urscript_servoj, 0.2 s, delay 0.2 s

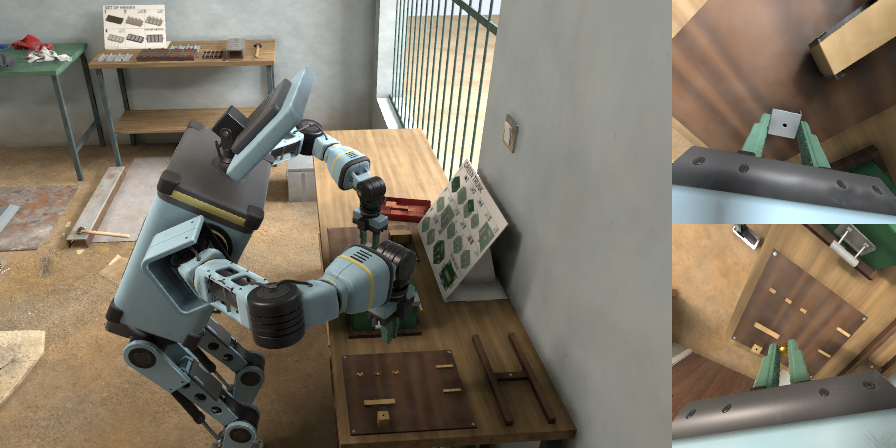R joints 142 56 -114 106 -77 84 -92, 491 -312 172, 0 0 -100, 67 74 0, 13. L joints 115 53 -104 106 -96 76 100, 487 285 24, 0 1 -100, 72 -69 -1, 39. Torso joints 403. Base. Camera 352 -1317 1089, 1 85 -52, 100 -2 0
servoj([2.4814, 0.9768, -1.9854, 1.8469, -1.3495, 1.4674, -1.6016]) # right
rq_move(225) # right
servoj([2.0073, 0.9329, -1.8170, 1.8467, -1.6765, 1.3205, 1.7380]) # left
rq_move(165) # left
set_torso([0.403])
set_base([0.000, 0.000, 0.0000])

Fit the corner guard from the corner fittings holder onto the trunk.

rq_move(254) # right
servoj([2.0289, 0.9384, -1.8023, 1.8602, -1.6577, 1.3483, 1.7403]) # left
rq_move(192) # left
set_base([0.000, 0.000, -0.0001])
